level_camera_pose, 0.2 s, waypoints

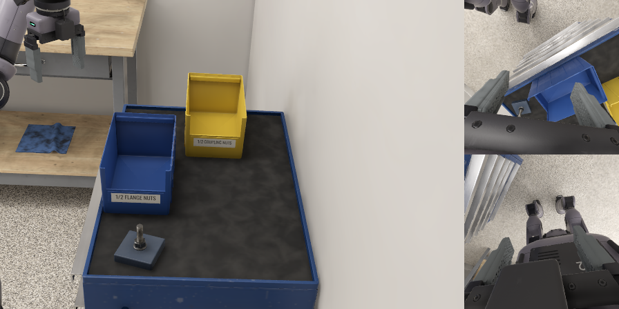R -484 613 889, 0 100 0, -68 0 -73, 94. L -323 570 1137, -1 100 -2, 65 2 76, 94. Camera 858, 4 55 83, 100 -7 0
R379653472500600500432500427094 L419642534499600498565502576094

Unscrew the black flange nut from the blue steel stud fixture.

L420643537498600493559507580094
